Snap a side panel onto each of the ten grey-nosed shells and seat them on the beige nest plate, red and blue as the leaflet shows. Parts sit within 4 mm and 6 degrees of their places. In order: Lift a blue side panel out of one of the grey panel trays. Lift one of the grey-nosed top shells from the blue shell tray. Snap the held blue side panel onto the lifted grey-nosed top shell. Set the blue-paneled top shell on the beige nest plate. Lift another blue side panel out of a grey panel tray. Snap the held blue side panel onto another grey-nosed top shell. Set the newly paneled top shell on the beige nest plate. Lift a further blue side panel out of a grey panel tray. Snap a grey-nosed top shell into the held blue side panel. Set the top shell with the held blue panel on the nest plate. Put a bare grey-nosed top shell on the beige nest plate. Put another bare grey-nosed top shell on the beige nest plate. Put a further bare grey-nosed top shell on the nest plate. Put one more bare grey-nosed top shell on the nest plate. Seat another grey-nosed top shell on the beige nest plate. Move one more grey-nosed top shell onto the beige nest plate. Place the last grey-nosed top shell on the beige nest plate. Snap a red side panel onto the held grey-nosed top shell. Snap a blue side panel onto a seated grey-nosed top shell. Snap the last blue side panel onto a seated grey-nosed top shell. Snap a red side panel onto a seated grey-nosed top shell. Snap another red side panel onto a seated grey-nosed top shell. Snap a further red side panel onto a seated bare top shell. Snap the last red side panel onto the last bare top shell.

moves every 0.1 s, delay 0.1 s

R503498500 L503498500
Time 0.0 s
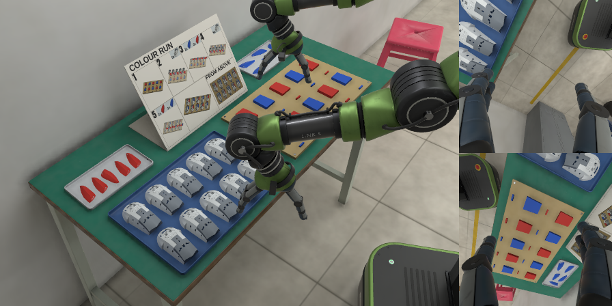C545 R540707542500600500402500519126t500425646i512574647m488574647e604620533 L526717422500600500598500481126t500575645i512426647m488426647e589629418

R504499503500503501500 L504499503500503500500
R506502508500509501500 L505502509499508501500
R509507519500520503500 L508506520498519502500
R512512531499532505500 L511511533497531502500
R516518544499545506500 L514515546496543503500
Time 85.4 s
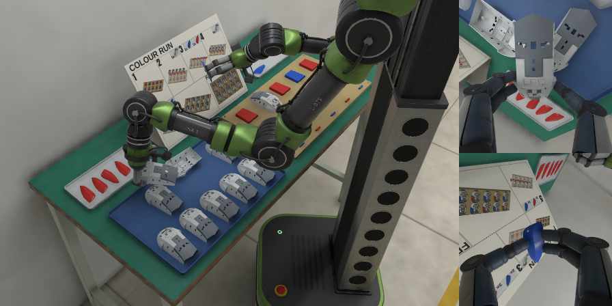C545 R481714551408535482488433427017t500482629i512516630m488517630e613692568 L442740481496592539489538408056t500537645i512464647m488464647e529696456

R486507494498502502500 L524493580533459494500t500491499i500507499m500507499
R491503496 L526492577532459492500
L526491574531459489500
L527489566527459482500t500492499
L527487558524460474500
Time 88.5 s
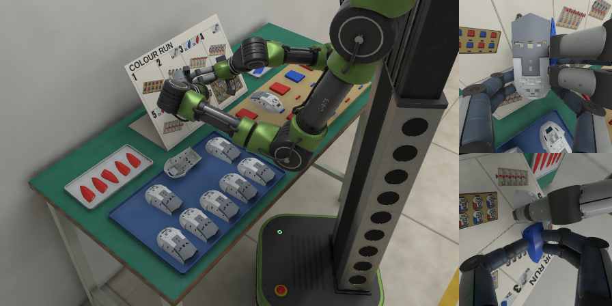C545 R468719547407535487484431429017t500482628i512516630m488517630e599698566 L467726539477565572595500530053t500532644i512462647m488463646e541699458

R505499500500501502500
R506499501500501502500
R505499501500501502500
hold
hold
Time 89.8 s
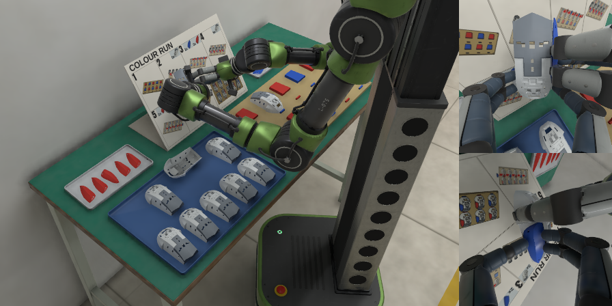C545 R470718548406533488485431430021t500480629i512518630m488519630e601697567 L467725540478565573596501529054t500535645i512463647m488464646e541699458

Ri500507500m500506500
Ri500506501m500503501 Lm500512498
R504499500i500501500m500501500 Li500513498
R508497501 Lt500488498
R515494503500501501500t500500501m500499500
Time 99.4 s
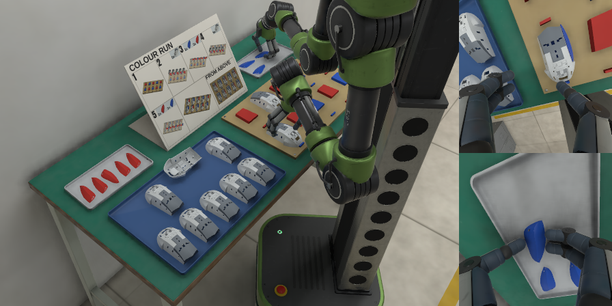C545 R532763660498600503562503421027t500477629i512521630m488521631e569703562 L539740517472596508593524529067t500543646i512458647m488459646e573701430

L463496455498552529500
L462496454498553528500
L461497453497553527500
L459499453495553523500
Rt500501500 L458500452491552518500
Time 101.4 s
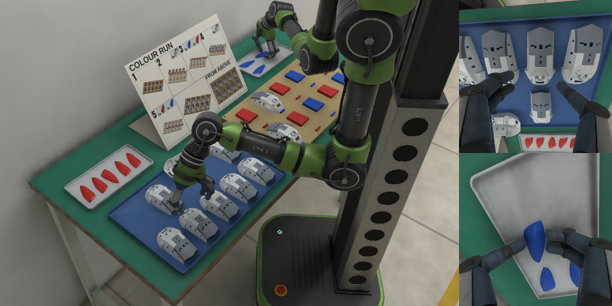C545 R533763660498600503562503421026t500478629i512521630m488522631e569703562 L475744448503600499425501434067t500543646i512458647m488459646e570703446

hold
hold
Rt500497501
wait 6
Rt500504500i500495500m500495500 L501503500
R500501500501500501500t500505500 L501507500
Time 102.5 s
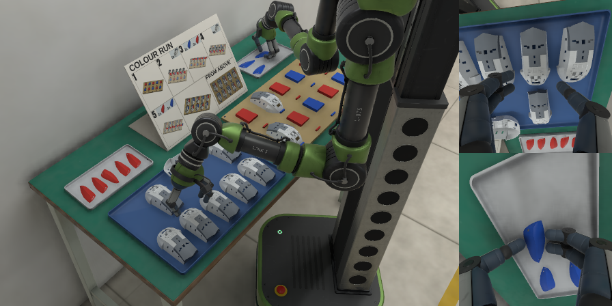C545 R533763660498600503562503421026t500477630i512521630m488521631e569703562 L474745448502600497423500436067t500543646i512458647m488459646e570703446

Rm500495500 L501514500
R501502499t500505500i500495500m500495500 L500520500500501500500
Rt500501500i500500501m500499500 L500525500
R501501499t500502499i500499499 L501528500
R501499499m500499499 L501526500500500500500
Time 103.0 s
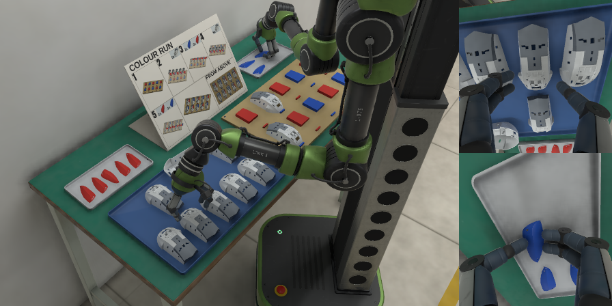C545 R532763660497600504562505421019t500481630i512517631m488517631e569703561 L474752448503600497423500436067t500543646i512458647m488459646e571703446

R501495499 L501521500
R498489501 L501515500
R494485505 L500510499
R487487511
R481492515
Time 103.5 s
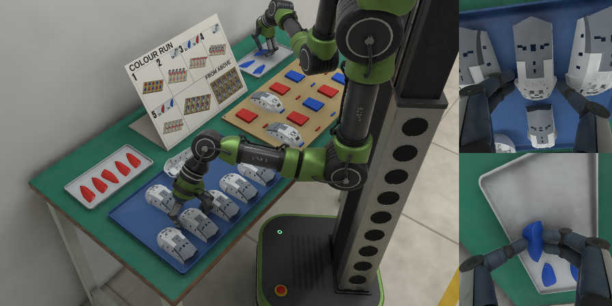C545 R531760661497600503562505421019t500481630i512517630m488517631e569703563 L474759448503600497423500436067t500543646i512458647m488459646e571703446

R481499515
R484504512 L501500500
R490507507
R496508503
R499506501
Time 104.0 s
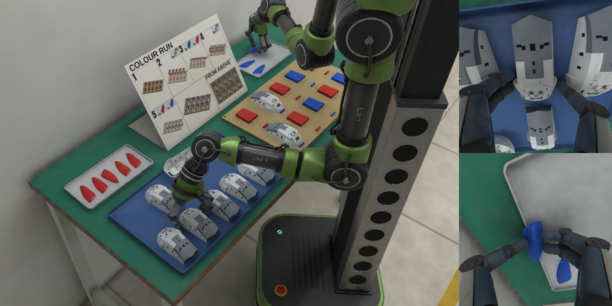C545 R525762665497600503562504421019t500481629i512517630m488517631e566702568 L474759448503600497423500436067t500543646i512458647m488459646e571703446

hold
R501499499i500499500
R501494499m500498500
R501484499
R501474500
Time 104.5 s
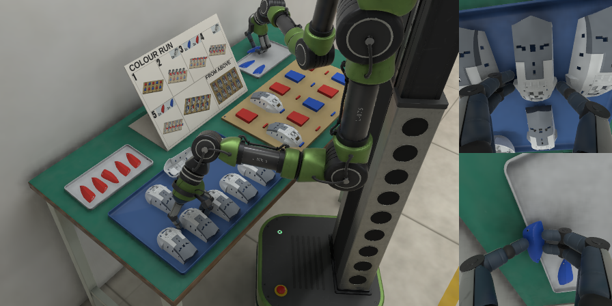C545 R525761666497600503562504421018t500482629i512517630m488517631e566702569 L474759448503600497423500436067t500543646i512458647m488459646e571703446

R501468500
R501466499
R501471499
R501477499
hold
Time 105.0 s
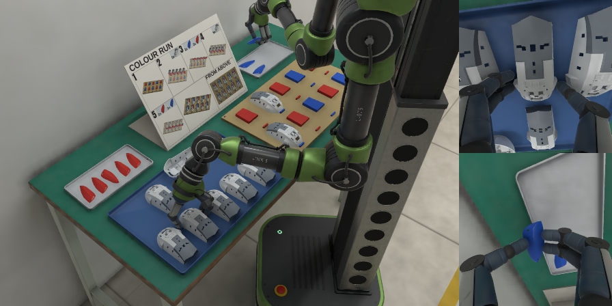C545 R525749666497600504562505421018t500482629i512517630m488517631e566702569 L474759448503600497423500436067t500543646i512458647m488459646e571703446

hold
hold
hold
hold
R499494495501497498500 Lt500496500i500504500m500504500
R497487489503492494500 Lt500495500i500505500m500505500
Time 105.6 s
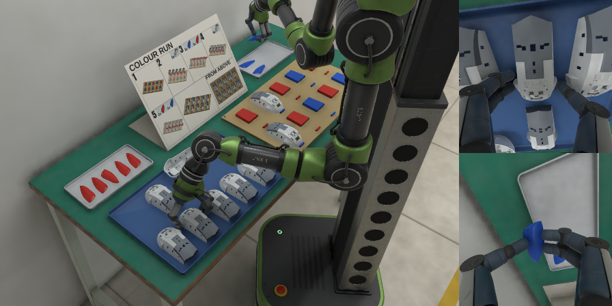C545 R525748666497600503562505421018t500482629i512517630m488517631e566702569 L474759448503600497423500436067t500543646i512458647m488459646e571703446

R494476478506485488500 Lt500495500i500505500m500505500
R491465467510477482500 L501499499t500499500i500501500m500501500
R488455457513470476500 L501496499t500487498i500509499m500509499
R487447449515465472500 L501491499t500475494i500518497m500519497
R486443445516462469500 L501481500501500500500t500470491i500523495m500524495
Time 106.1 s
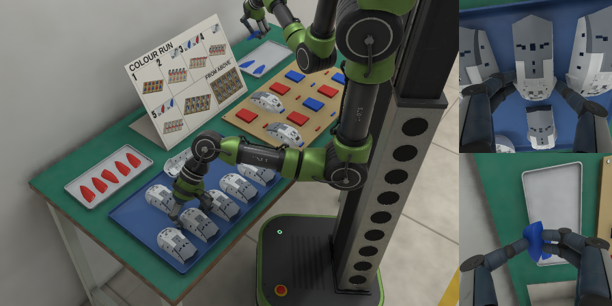C545 R522737656515598517580498440018t500482629i512517630m488517631e568703561 L474758448503600497423500436056t500537645i512463647m488463646e571703446

R486441443516461468500 L501471502502499499500t500477494i500520496m500519496
R486441442516460468500 L503462511505495498500t500481496i500518497m500518497
R486441442516460468500 L505459522510490496500t500485498i500514498m500514498
R487443442517460467500 L509464538517483492500t500488498i500512498m500512498
R487446443517460468500 L512472552523476489500t500490499i500510499m500510499
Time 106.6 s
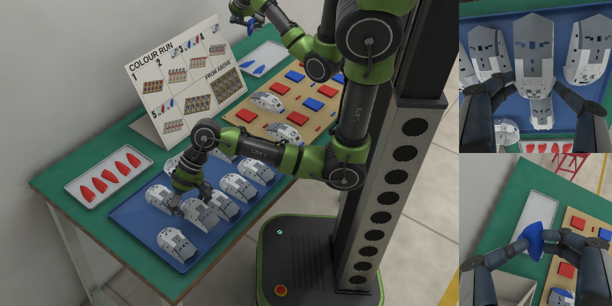C545 R517714634535578552594469484018t500482629i512517630m488516631e575703554 L475747452504600504427506432055t500536645i512464647m488464646e568703447

R488456445517460468500 L514479565529471487500t500491499i500509499m500509499
R488468447517459469500 L516484572532467485500
R488484450517458470500 L517487576534465484500t500491499i500508499m500508499
R488498453517457471500 L518488577534465484500
R488508455517456472500 L519489578534464484500t500491499
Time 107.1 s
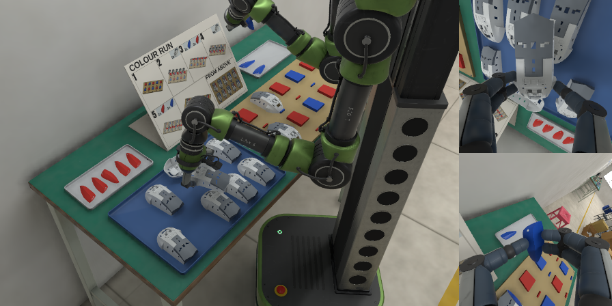C545 R512699614522548585571433519018t500482629i512517630m488516631e588701554 L479739479510589545462545419056t500537645i512464647m488464646e562703448

R488513456517455472500 L519490577534464483500
R487515457516455472500 L518491573532464479500
R487516458516455473500 L515492566530464474500
R487517458516455473500 L511493557526465466500m500507499
R488517459516455473500 L508495548523466459500
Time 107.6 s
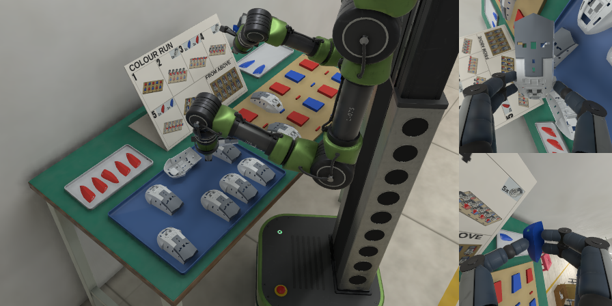C545 R506704598481526595525408530017t500482629i512517630m488516631e604697564 L485735508498560580513579440056t500537645i512464647m488464646e564703447

R488516459517455473500 L505496541520468453500
R488516459517456473500 L503497537519469450500t500492499
R488515460517456473500 L503497534519470448500
R488515460517456473500 L503497533519471447500
R490513460518456473500 L503496533519471447500
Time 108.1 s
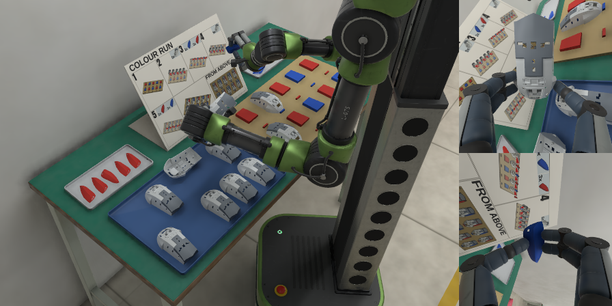C545 R500710581436521574477403508017t500482629i512517630m488516631e610692575 L486733525491539591577561481056t500537645i512464647m488464646e559703449

R492511460520456474500 L503497533518471447500
R498508460524457476500 L503497531517472450500
R503505460528457478500 L503498528516475455500
R509502460532458481500 L503498521513480464500
R513500460535458483500 L502499515509486474500
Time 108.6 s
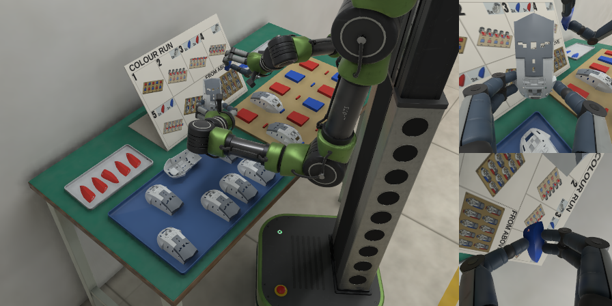C545 R497714565412529536456420458017t500482629i512517630m488516631e611689586 L487731537478527594597502523056t500537645i512464647m488464646e561703449

R515498461537459485500 L502500508506492485500
R514498462536460486500 L501500504503496492500
R507500466532465488500
R498504472527471490500
R488508480519480493500 L501500499
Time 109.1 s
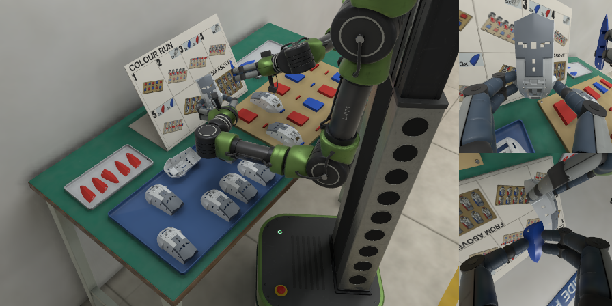C545 R502714550408538503480459411017t500482629i512517630m488516631e603686600 L487731541473525593593482531055t500537645i512464647m488464646e562703448

R481510486512487496500t500501500i500498500m500498499
R480509492
R483508496
hold
hold
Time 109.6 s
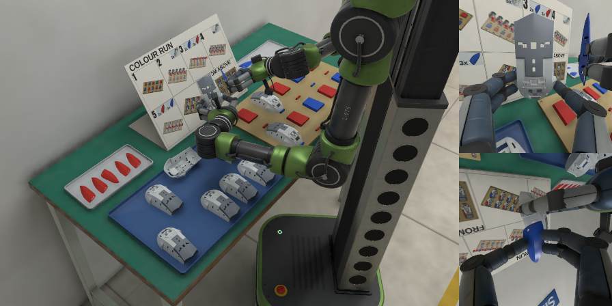C545 R495717545410542495493473404017t500482629i512516630m488516630e604689593 L487731540473525593593482531055t500537645i512464647m488464646e562703448

hold
hold
hold
R497501499501501500500 Lt500484497i500513498m500513498
R492503499501501499500 Lt500473492i500522495m500521495
R487505498502502499500 Lt500467489i500527493m500526493
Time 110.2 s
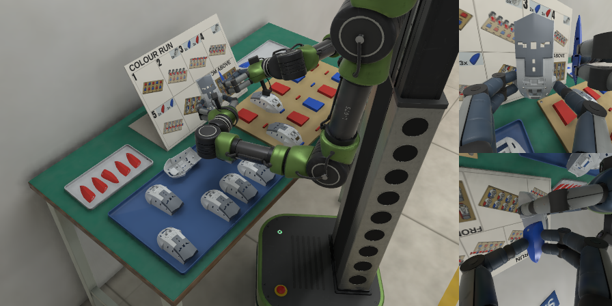C545 R494718545410542495492473404017t500482629i512516630m488515630e604690591 L487731540473525593593482531055t500536645i512464647m488465646e562703448

R484507498502502498500 Lm500526493
R484507497 Li500528493m500527493
R486505498501501499500
R488504498501501499500 Li500528492
R491504498501500499500
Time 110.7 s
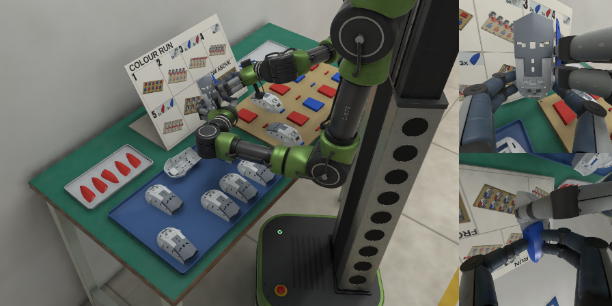C545 R488720544410544498490475404017t500482629i512516630m488515630e601694584 L487731540473525593593482532052t500534644i512464647m488465646e562703448

R492503497
R495503497500500499500 Lt500474491i500532491m500524493
R498502498
R502501499500500501500
R505500500500500502500
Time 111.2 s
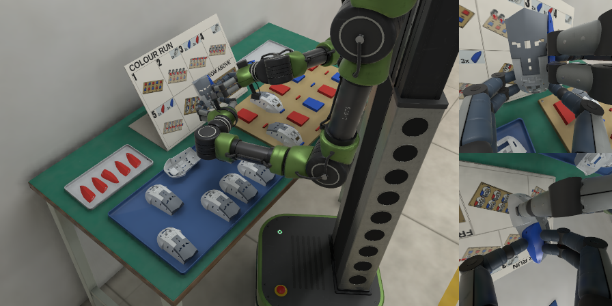C545 R486721544411545499489476404017t500481629i512515630m488516630e601694583 L486732540473526593593481532045t500528643i512463647m488468646e562703448

R507499501500500503500
hold
hold
R503500500
hold
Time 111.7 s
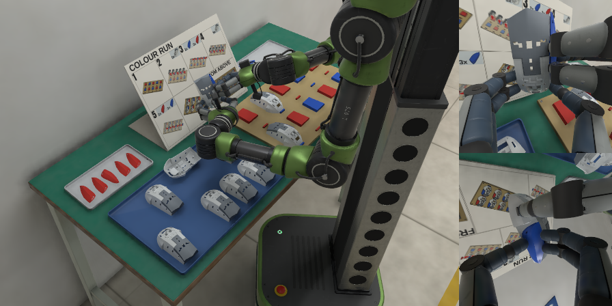C545 R488720544410543498490476403017t500481629i512515630m488516631e601693585 L487731540474525593593482531045t500529643i512465647m488469646e562703448

hold
Rm500498499 Lt500477494i500526493m500522494
Rt500501500m500499500 Lt500483497i500521495m500517496
Rt500499500i500501500m500501500 Lt500487498i500518496m500513497
Rt500498500i500503500m500503500 Lt500489498i500515496m500510497
Rt500496500i500504500m500504500 Lt500492499i500513497m500507498
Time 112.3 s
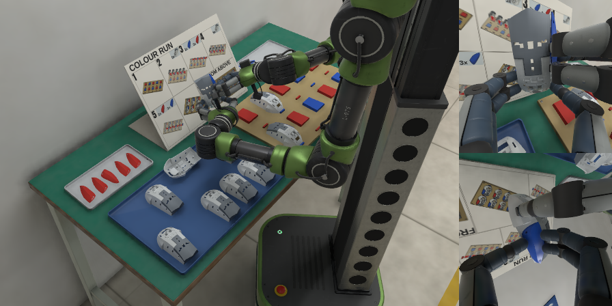C545 R488720545409542498490476403019t500480630i512516631m488517631e601693585 L487731540473525593593482531046t500531645i512465647m488470646e562703448

Rt500496500i500505500m500505500 Lt500494499i500510498m500505499
Rt500495500i500506500m500506500 Lt500495499i500509498m500503499
Lt500495500i500509499m500501501
Rt500499500m500502500 Lt500497500i500508499m500500501
Lt500498500i500506500m500499501
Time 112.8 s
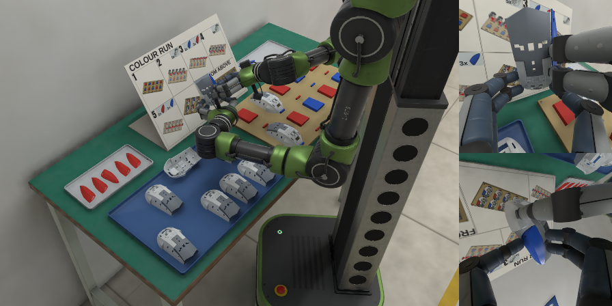C545 R488720544410543498490476404031t500474630i512523631m488524630e601693585 L487731540473525593593482531044t500531645i512467646m488474646e562703448

Lt500498500m500498501
R505498500 Lt500499500i500504500
R509496500 Lm500498500
R514490500 Lm500498500
R515482499501501500500 Lt500499500
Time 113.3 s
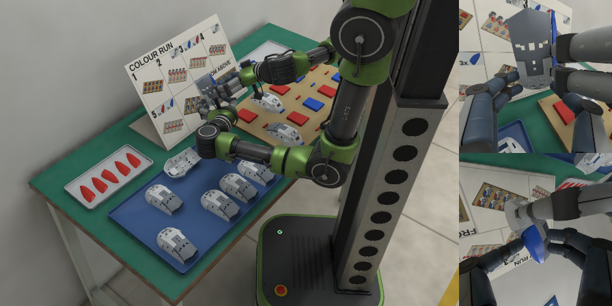C545 R489720545410543499490476404031t500475630i512523631m488524631e602693587 L487731540473525593593482531046t500532646i512467647m488472647e562703448

R508471497503503501500 Li500503500
R496461494505504502500
R478451491508506502500 Lm500499500
R463443489510507503500
R452438487511508503500
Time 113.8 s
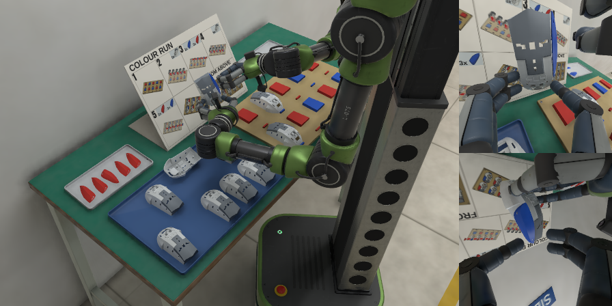C545 R489707543409541505486481403031t500475630i512523631m488524631e594697582 L487731541473525593593482532047t500533646i512467647m488471646e562703448

R447435486512508503500 Lm500499500
R444435487511508503500 Lt500501500i500500499m500498500
R503501500500500500500 Li500499500
Li500499500m500499500
hold
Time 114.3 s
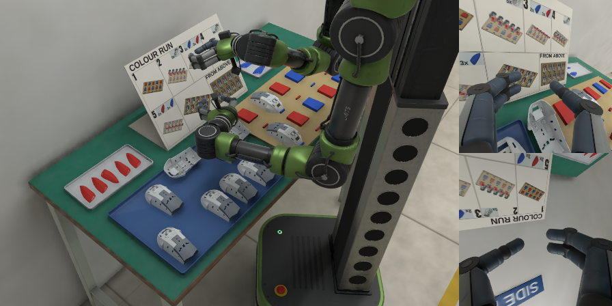C545 R473690539409538516479491403031t500475630i512523631m488524631e582702568 L486731540473525593593482531046t500532646i512469647m488469646e562703448

hold
hold
R500502499
hold
hold
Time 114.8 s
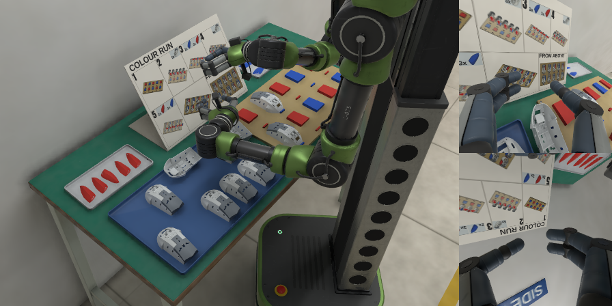C545 R479695541409539512482488402031t500475630i512523631m488524631e586701572 L487731540473525593593482531046t500533646i512469647m488469646e562703448

hold
hold
hold
hold
hold
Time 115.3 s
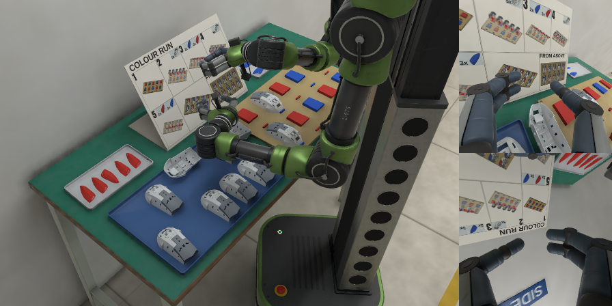C545 R479695541409539512482488402031t500475630i512523631m488524631e586701572 L487731540473525593593482531046t500533646i512469647m488469646e562703448

hold
hold
hold
hold
Rt500494506i500506506m500506506
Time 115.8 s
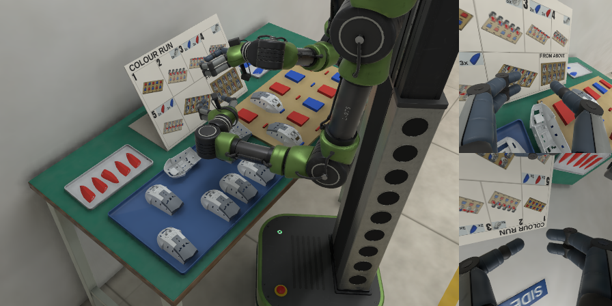C545 R479695541409539512482488402031t500475630i512523631m488524631e586701572 L487731540473525593593482531046t500533646i512469647m488469646e562703448

Rt500478515i500521515m500521515
Rt500461516i500539516m500539516
Rt500461510i500542509m500542509
Ri500529502
Rt500486499i500515499m500514499
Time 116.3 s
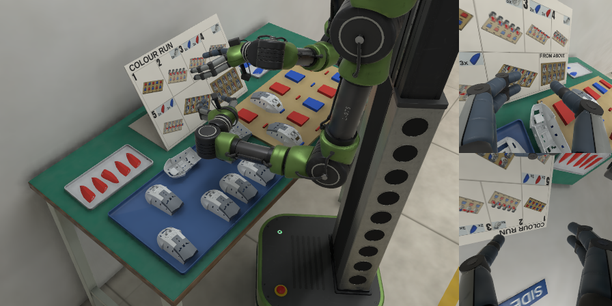C545 R479695541409539512482488402121t500431647i512569647m488569647e586701572 L487731540473525593593482531046t500533646i512469647m488469646e562703448

Rt500493498i500505499
hold
R501500500499500500500t500503499i500496500m500496500
R502502502495503501500t500512500i500488500m500488500
R503506506490507502500t500512500i500488500 L500499500
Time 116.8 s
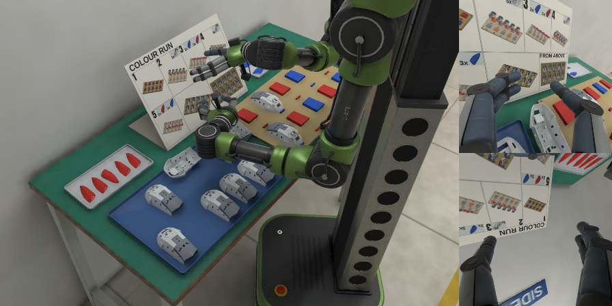C545 R479696541409539512481487403122t500430646i512569647m488569647e586701572 L487731540473525593593482531046t500533646i512469647m488469646e562703448

R505513512480514503500t500511500i500489500m500490500 L494499501500500499500
R506521518470520505500t500511500i500489500m500490500 L485500503
R507527524460527507500t500511500i500489500m500489500 L474500506501499499500
R508532529453531508500t500511500i500489500m500490500 L465500508
R510535531449534508500t500510500i500490500m500490500 L465499508500500500500
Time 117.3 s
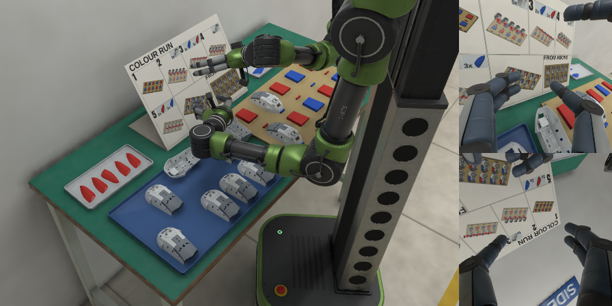C545 R480704548411540521460449424086t500448646i512551647m488552647e589700571 L480731542473525593593481532046t500533646i512469647m488469646e556703451

R511535531448536508500t500502500i500499500m500499500 L470499506499500501500
R512534527449538507500t500503500i500498500m500498500 L481499503
R514531520450539506500t500503500i500497500m500496500
R516528508454542504500i500497500m500498500 L497499500500500501500
R518525497457544502500m500498500
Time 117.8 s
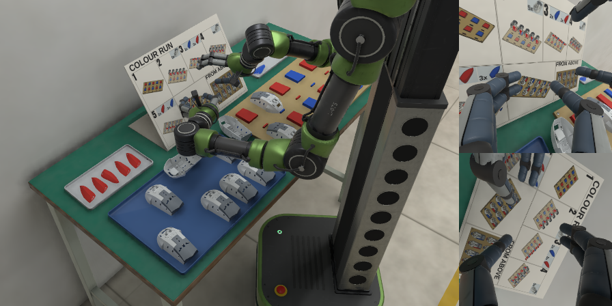C545 R485717558421551533446416498074t500454646i512545647m488546647e597699567 L472731543473525593593482532046t500533646i512469647m488469646e549701454

R520523487460546500500t500502500
R521521481462547498500t500503500i500498500m500498500
R522520478463548496500t500501500i500499500m500500499
R522519477463548496500t500499500m500498500
R523519477463548496500m500499500
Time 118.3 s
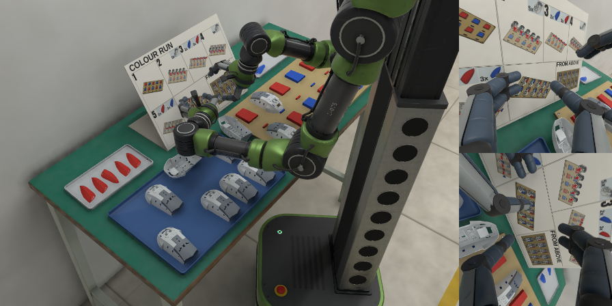C545 R493726552448573544466435568071t500456646i512544647m488545647e594700565 L472731543473525593593482532046t500533646i512469647m488469646e548701454

R523519477463548496500m500499500
R524519478463548496500
R523519478462548496500
R523519479462548496500
R523519479463547496500
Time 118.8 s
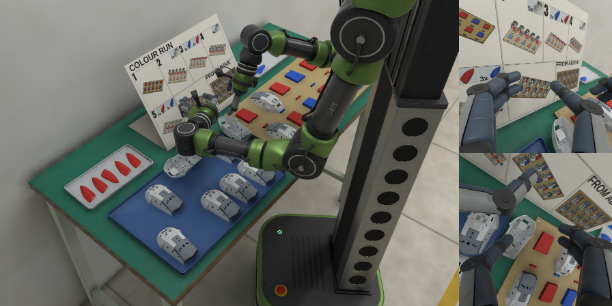C545 R502734544477594526520479596072t500455646i512544647m488544647e601698564 L472731543473525593593482532046t500533646i512469647m488469646e549701454

R522518480466544497500
R520517482469540497500
R517513486476532498500
R512509490482523499500
R507505494490513500500
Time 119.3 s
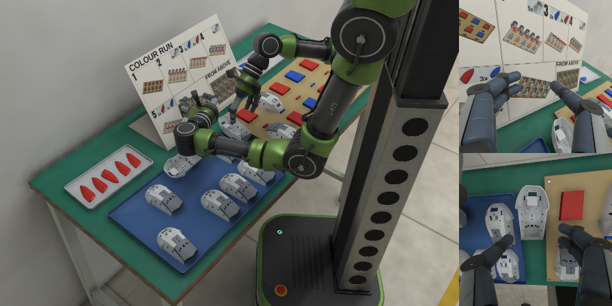C545 R510741537488599496565511575072t500455646i512544647m488544647e613692563 L472731543473525593593482532046t500533646i512469647m488469646e548701454

R504503497495507500500
hold
hold
hold
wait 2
R500503499501499500500
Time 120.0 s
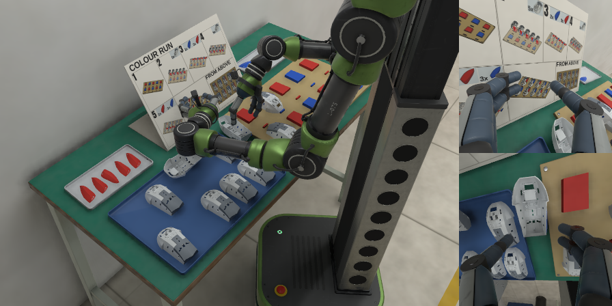C545 R511741536488599492570514570072t500455646i512544647m488544647e615691563 L472731543473525593593482532046t500533646i512469647m488469646e548701454

R499508498502499500500
R497516497503499500500
R496522496504500500500
R496526496
R496527497503500500500
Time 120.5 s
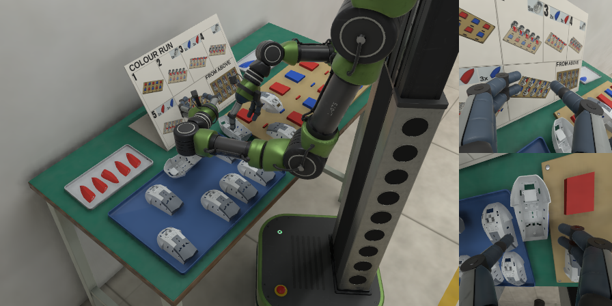C545 R509748535488599496569511571072t500455646i512544647m488544647e613692565 L472731543473525593593482532046t500533646i512469647m488469646e548701454

R497524498
R498520499
R499514499
R500509499
hold
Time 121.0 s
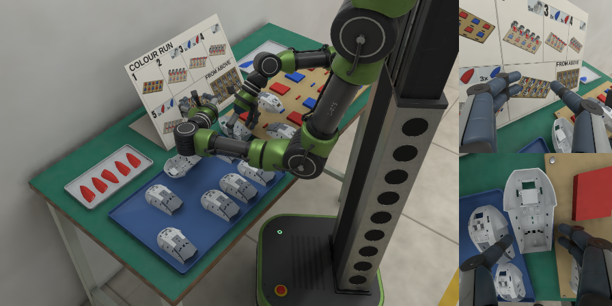C545 R508755535488599497569510572072t500455646i512544647m488544647e611693566 L472731543473525593593482532046t500533646i512469647m488469646e548701454

hold
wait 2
Rt500504500i500492500m500495500
Ri500490500
Rt500505500i500495500m500495500
Rt500505500i500496500m500495500
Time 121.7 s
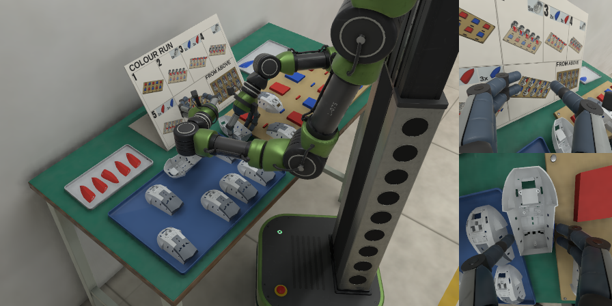C545 R508756534488599497569510572063t500458646i512537647m488540647e611693566 L472731543473525593593482532046t500533646i512469647m488469646e548701454

Rt500505500m500495500
Rt500501500m500499500
Rt500507498i500493498m500495499
Rt500516496i500486497m500489498
Rt500521495i500482496m500485497
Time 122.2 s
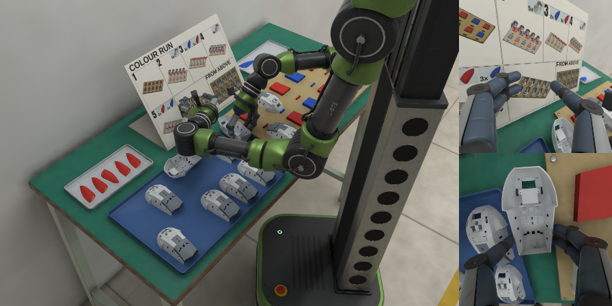C545 R508756534488599497569510572055t500463645i512535647m488535646e611693566 L472731543473525593593482532046t500533646i512469647m488469646e548701454

Rt500516497i500485497m500488498
Rt500500501i500499500m500500501
Rt500499501
Rt500500501
Ri500498500
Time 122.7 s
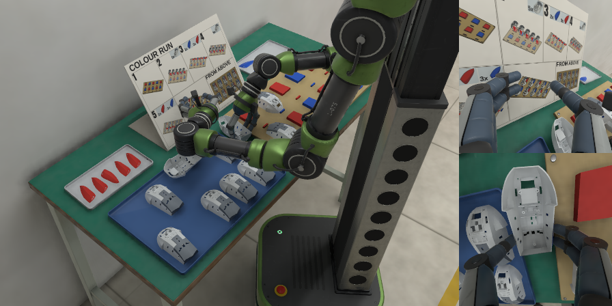C545 R508756534488599497569510572055t500463645i512536647m488535647e611693566 L472731543473525593593482532046t500533646i512469647m488469646e548701454

R501498500m500498500
R501494500t500503501i500497500
R501487500t500503500
R501477500i500497500m500498499
R502469499t500503499
